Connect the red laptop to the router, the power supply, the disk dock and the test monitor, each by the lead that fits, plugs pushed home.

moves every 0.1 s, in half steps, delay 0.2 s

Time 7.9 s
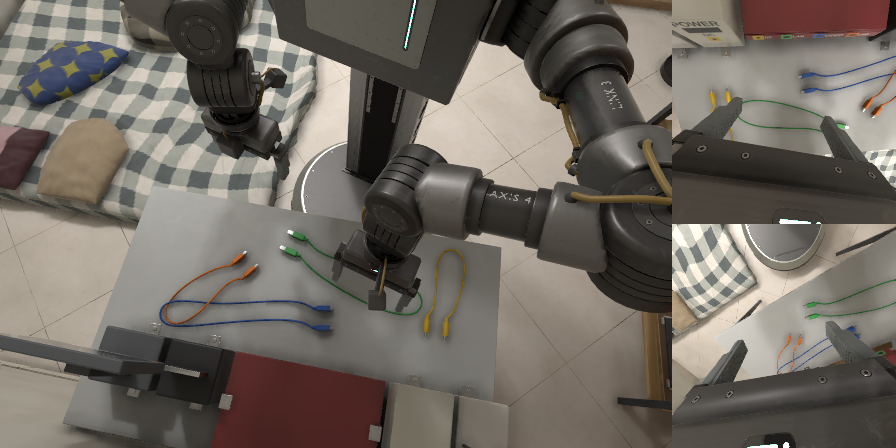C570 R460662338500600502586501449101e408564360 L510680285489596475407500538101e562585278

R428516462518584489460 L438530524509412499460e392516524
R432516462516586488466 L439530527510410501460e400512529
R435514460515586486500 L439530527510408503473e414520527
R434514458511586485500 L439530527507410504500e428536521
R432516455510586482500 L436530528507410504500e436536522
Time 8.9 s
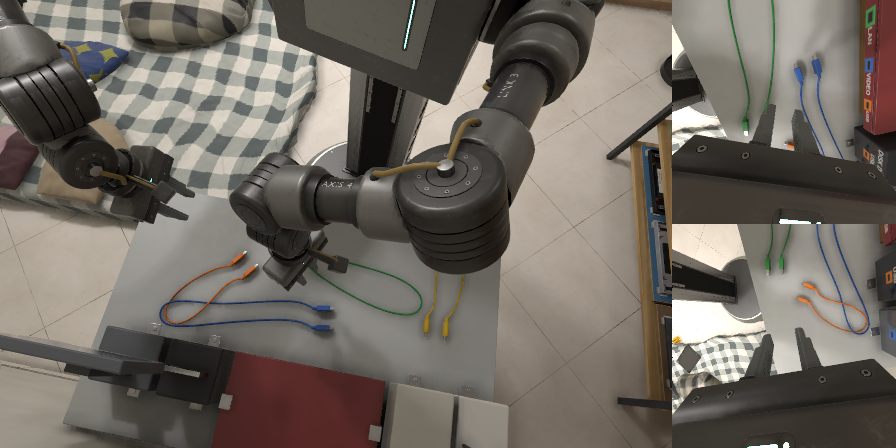C570 R427670318535594501467514407031e381587376 L480695297511599494453500412024e523597290

R427514447492586480500 L433530525501410511500
R429514448488586484500 L431530524499410510500e464534522
R439510455490574486500 L434532523497408510500e460530525
R456506467490554491500 L434528521495412509500e461534531
R476502482493530496500 L446526518496426507500e468540528
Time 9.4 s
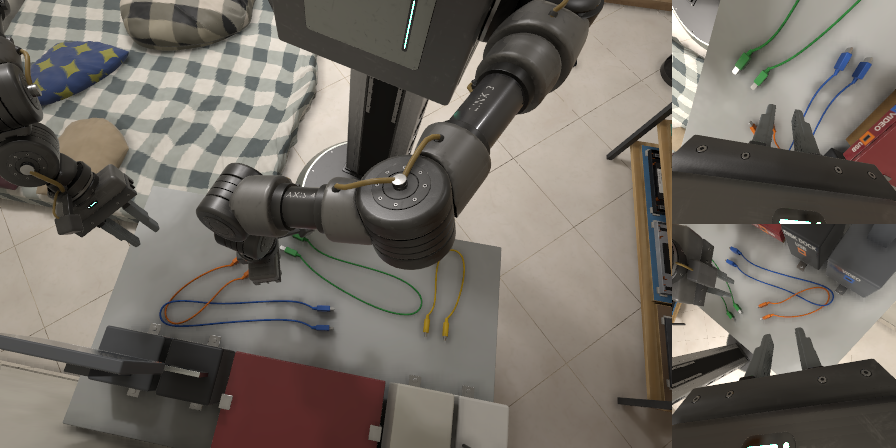C570 R410674306538587469415520452031e371600389 L464702303505600501527500404024e514608295

R492502493 L458518512498444506500e476528522
R501500498500502500500 L477510505499468504500e488518511
L493504502e497506503
hold
hold
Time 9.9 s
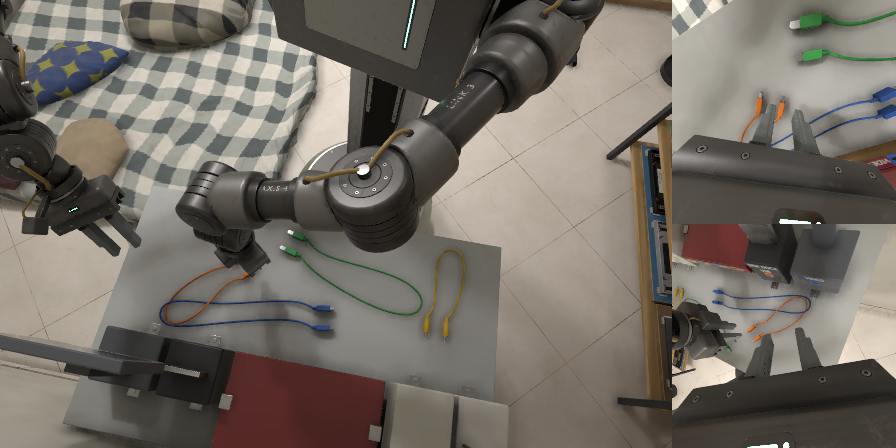C570 R405674302534585459408522468031e369602391 L453707306500600500569500427024e509614299

R502500501
hold
hold
R503498499
hold
hold
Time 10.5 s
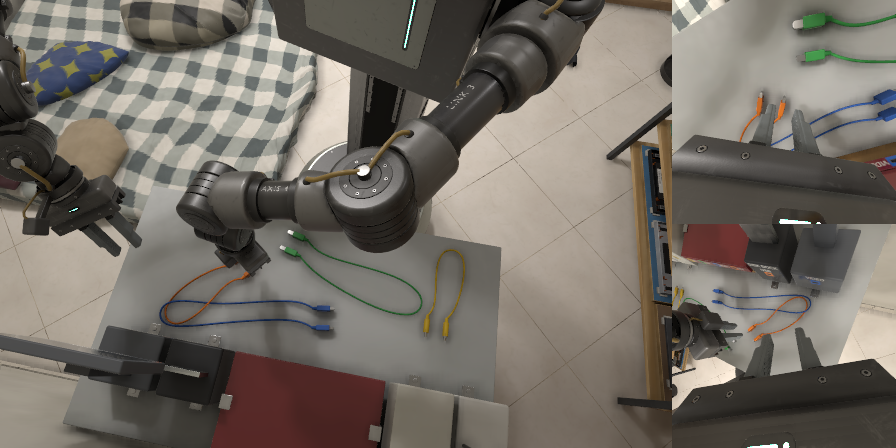C570 R405674302534585459408522468031e369602391 L453707306500600500569500427024e509614299

hold
L499518497
L497538497
L497556497
L497560497
L498550499
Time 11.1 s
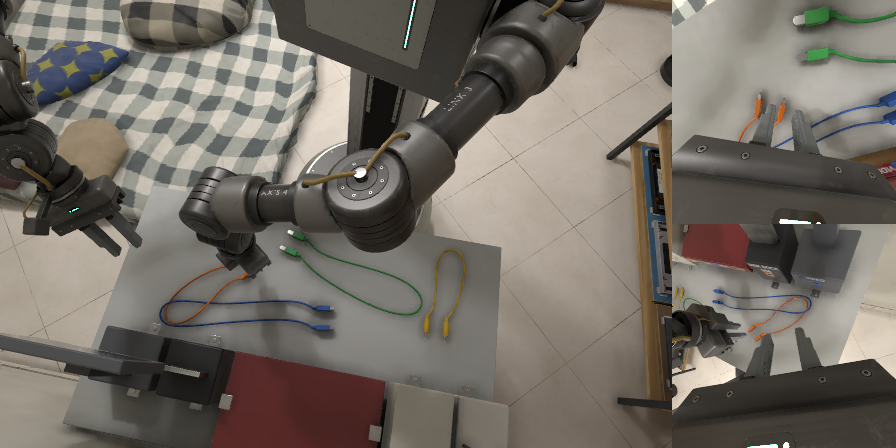C570 R405674302534585459408522468031e370602391 L453713306500600500569500427024e508618300

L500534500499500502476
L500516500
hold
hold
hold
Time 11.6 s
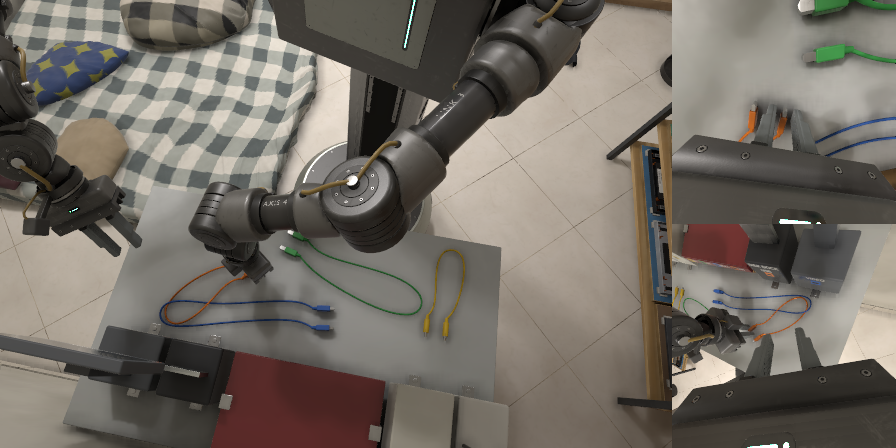C570 R406674302534585459408522468031e370602391 L452721305499600500569501427008e507624302

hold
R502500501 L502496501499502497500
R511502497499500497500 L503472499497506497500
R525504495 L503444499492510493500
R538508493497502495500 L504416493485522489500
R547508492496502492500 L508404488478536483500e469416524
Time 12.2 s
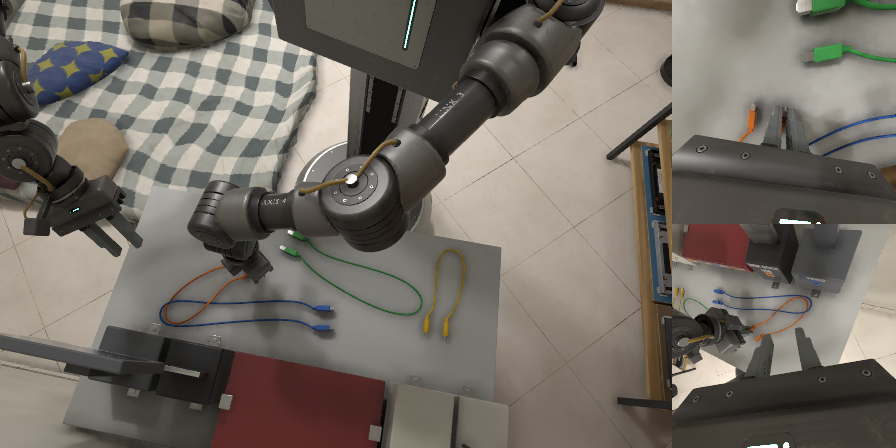C570 R407674302535584459408522468031e370602390 L453717305501600498567498426008e507620302

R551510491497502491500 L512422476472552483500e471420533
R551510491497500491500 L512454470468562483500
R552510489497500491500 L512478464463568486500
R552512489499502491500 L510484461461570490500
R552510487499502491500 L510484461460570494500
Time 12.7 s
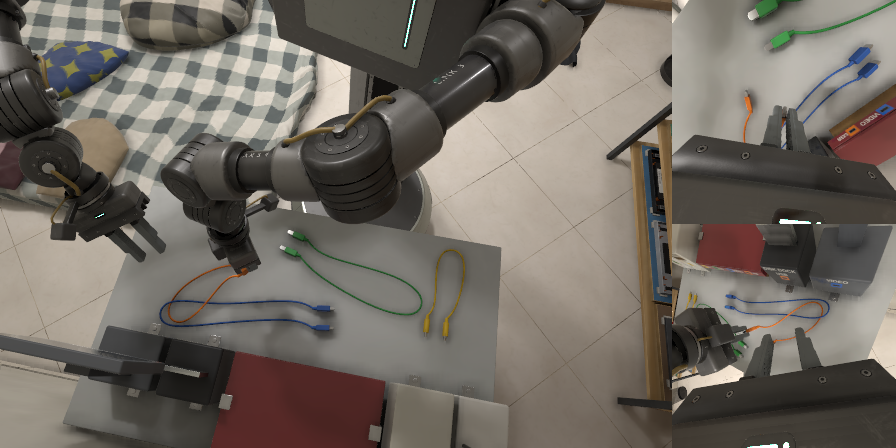C570 R418677300540581456409527468031e371606387 L455701300508597475533474409007e501604308

R552510489496502492500 L507484464461570498500e518480485
R552508489496502492500 L505484466461570504500e527486473
R552508489497502491500 L502484467463570509500e544502453
R552510489499502491500 L500484468464570514500e565518435
R549512491499502491500 L498484472467568517500e576522428
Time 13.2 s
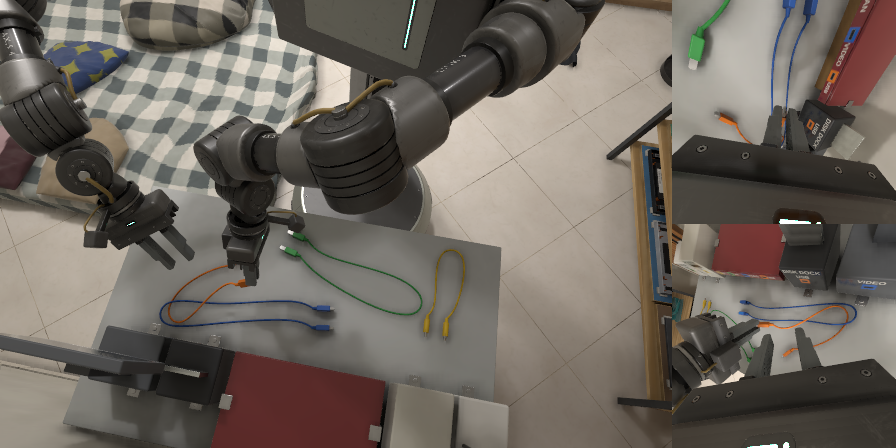C570 R431679297545577454411533469031e373612383 L456697292485582445479443420007e506599303

R545510491498502493500 L499486477471562520500e583510432
R538506491497502495500 L499486483477554520500e590500436
R533504494497502495500e508508488 L500486487481548519500e601506434
R529506495497500495500e508508488 L499488489486542519500e603510441
R527506494497500495500 L501488490488536517500e595512453
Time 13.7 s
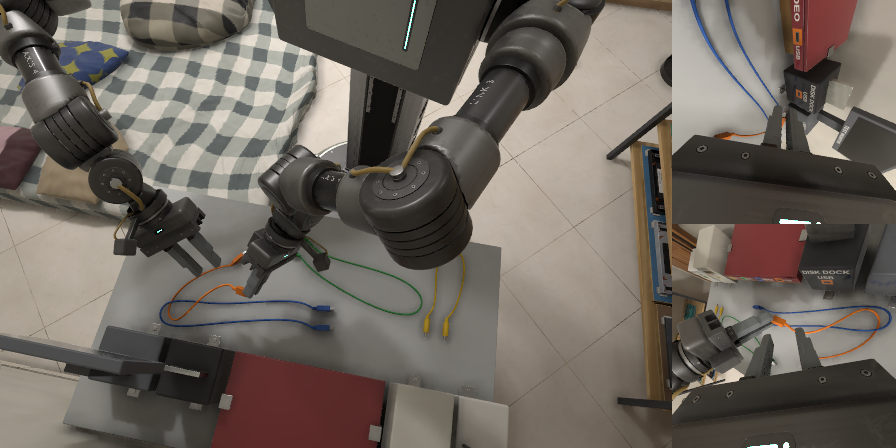C570 R441681295548573452413538470031e375616379 L456694286446564445455423455007e526602287

R525506495499500496500 L499488489490536518500e581516463
R525504495499502496500 L499486491490536518500e570524470
R525504495497502495500 L497486491489536520500e567540475
R527504496 L499486491491536520500e570548478
R518504497499500497500 L498490493495526515500e554540484
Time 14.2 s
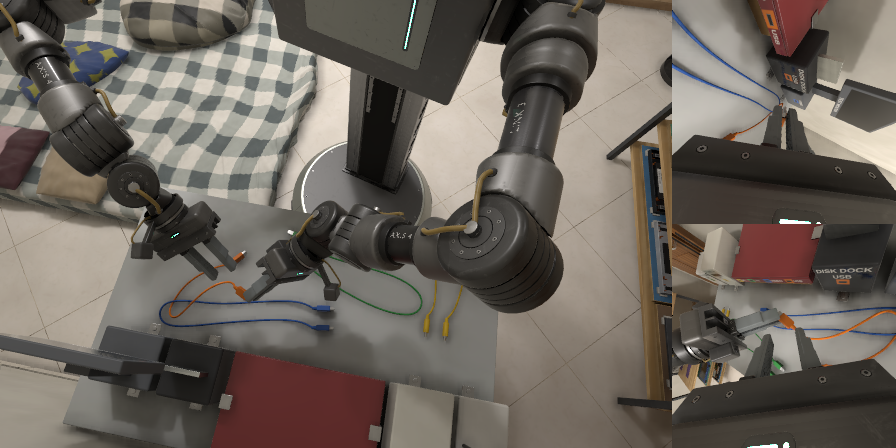C570 R448683293551571451414541470031e377618376 L457691284423550460455414477007e545607278

R509500499 L499494496497514510500
hold
hold
hold
L499500502
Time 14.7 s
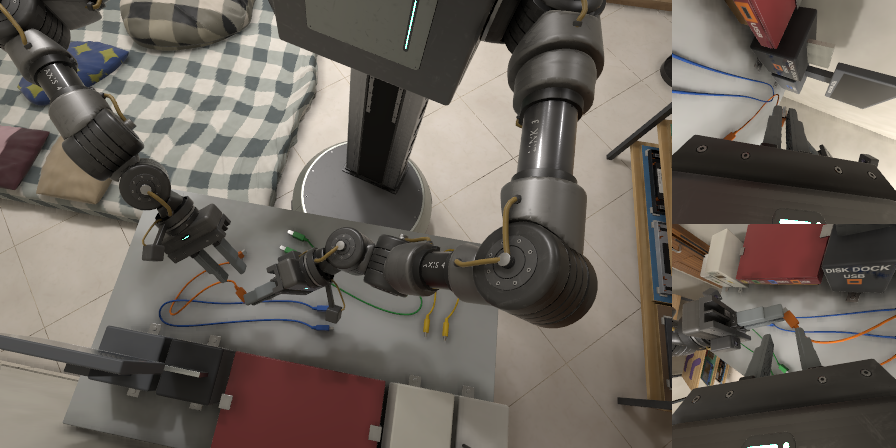C570 R451683293552570450414542470031e377619375 L457690282414542470460409486007e552613276

hold
hold
hold
hold
hold
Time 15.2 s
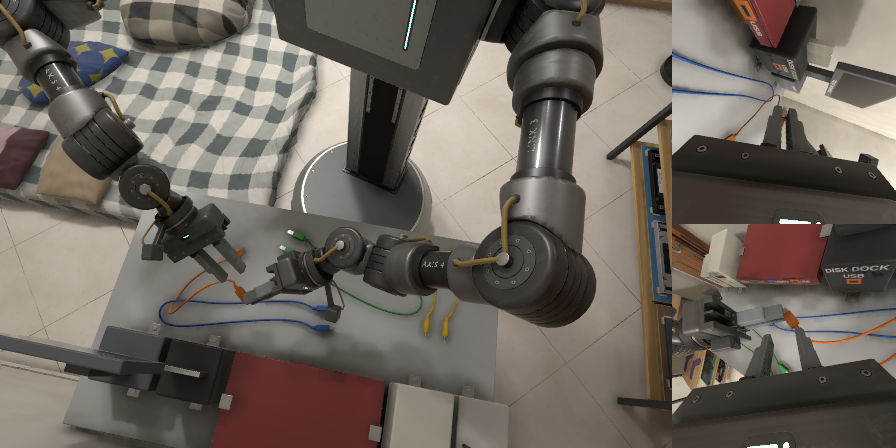C570 R451683293552569450414542470031e377619375 L456690282414542470460409486007e552613276

hold
R500506494494490498500
R497512489490478499500
R496518486486468498500
R496516486485466495500
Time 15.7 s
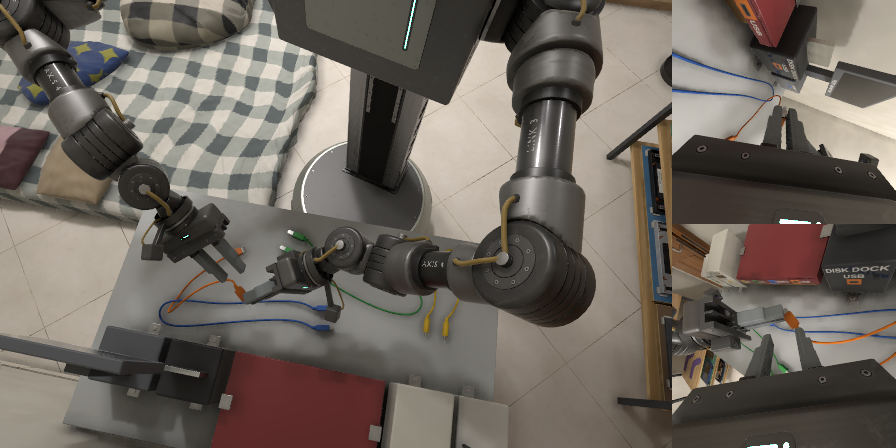C570 R451684292554568451416542465031e378621375 L456690283414542470460409486007e552613276

R496518486485466495500
R498516487487468496500
R507522485489470494500
R514522483489476494500
R519522485493486496500
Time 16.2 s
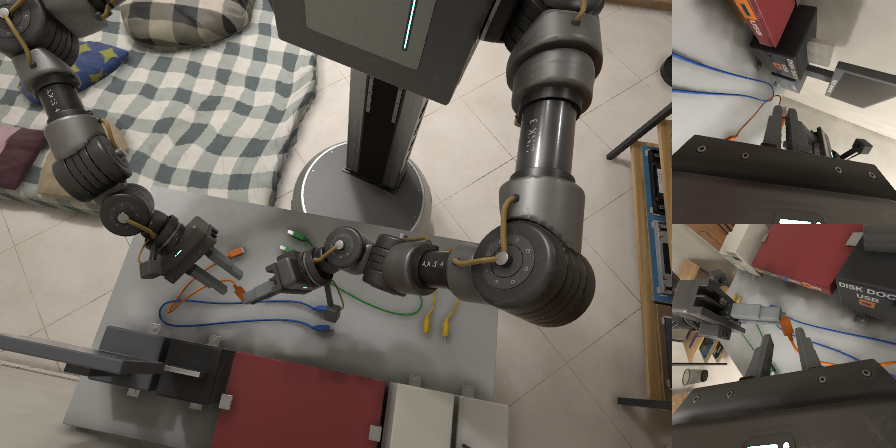C570 R450688289569561460431539439031e380625372 L456690283414542470460409486007e552613276

R516516490
R510508495
hold
hold
R500500500500500500468
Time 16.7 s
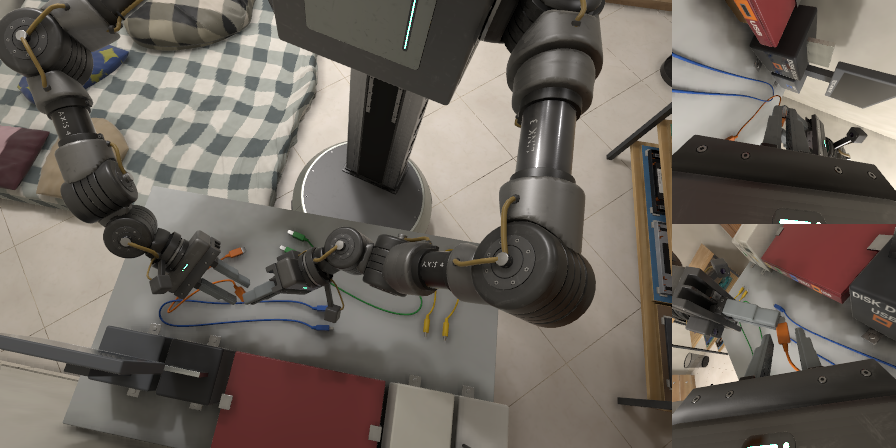C570 R453692286574558464437538432031e384628369 L456690283414542470460409486007e552613276

hold
hold
hold
hold
hold
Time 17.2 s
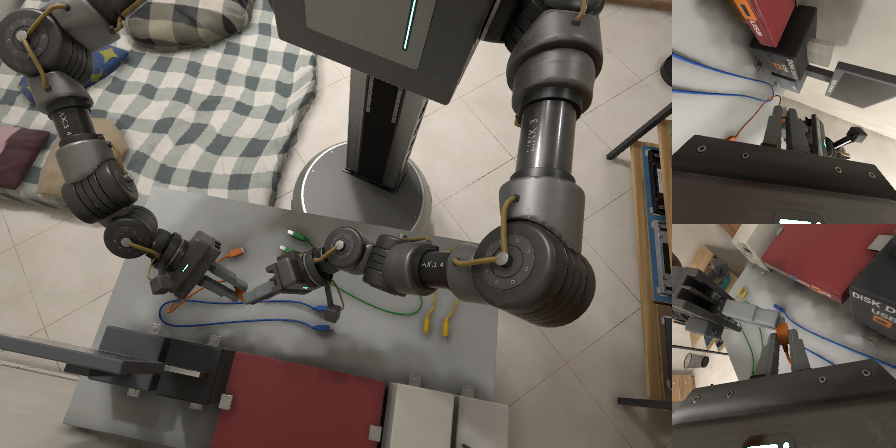C570 R453692286574558464437538432015e384628369 L456690282414542470460409486007e552613276

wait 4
L500498500500500500517
hold
hold
L502500501
R500500500 L511496504
L528488511e538508491
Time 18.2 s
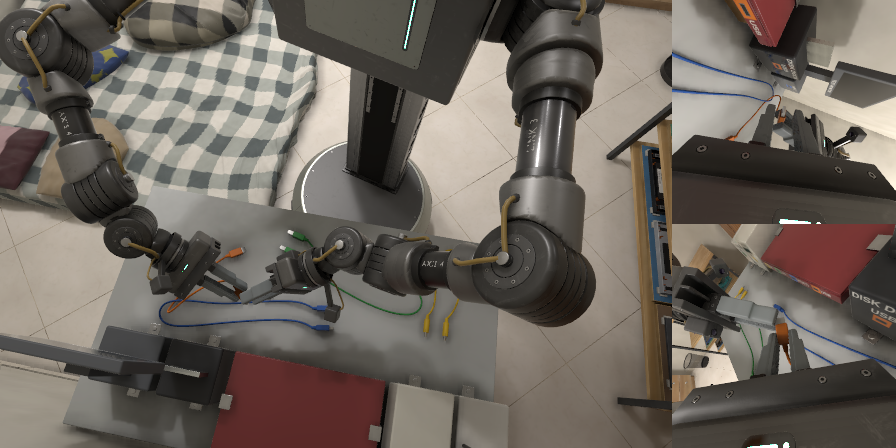C570 R453692286573558464437538432015e384628369 L456690282414542470460409486024e552613276

L554478515502498494500e574504486
L581472517504498487500e607494486
R508504496498508506500 L601474513506496475500e606460490
R518516489498526514500 L610486510509494459500e576418499
R529526482495546522500 L616490504511492447500e542396507
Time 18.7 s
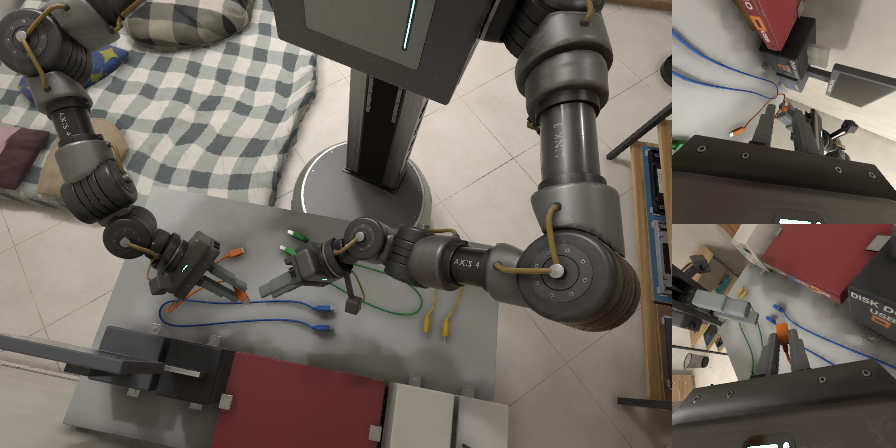C570 R453693286572558463436537433015e384628369 L471685286419550470453413483024e570611274

R535534476495564528500 L620492499511490440500e515392513
R538540472498574533500 L623492495511490440500e505402516
R542542474503580537500e583514417 L626494494509490440500e497422516
R541542471509582537500e623510392 L620492492508490444500e493438515
R538542466512582535500 L603492493506492449500
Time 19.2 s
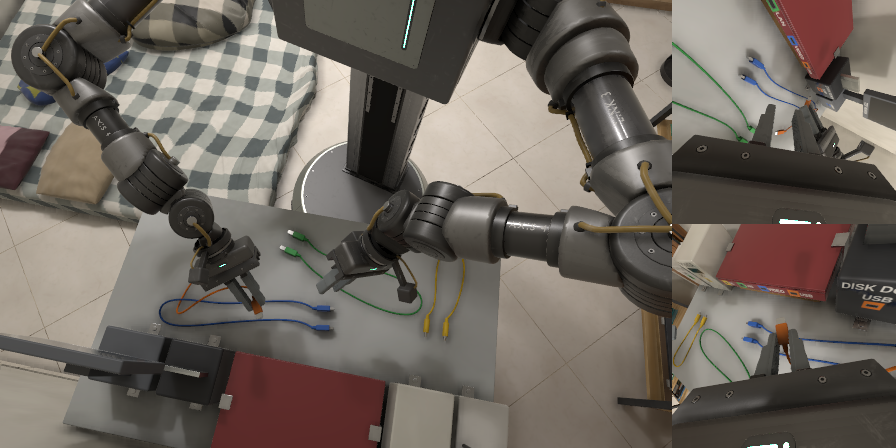C570 R461701280530570436405518474015e392633361 L499683286451582471422444473024e577589277

R527540456510566528500 L569494495505494464500
R509534444505538516500 L534498498
R494526448502516507500
R491514463
R495504482
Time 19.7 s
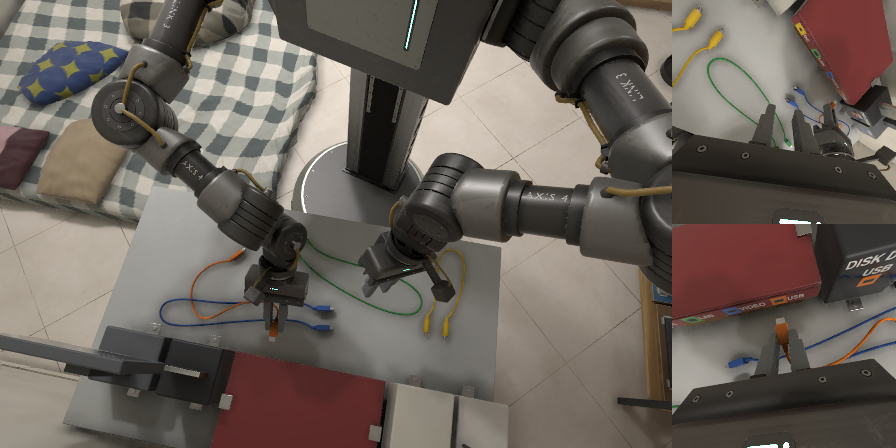C570 R466710269488576437402499518015e421637343 L514682285473592473412465469024e575581279

hold
R501500498
hold
hold
hold
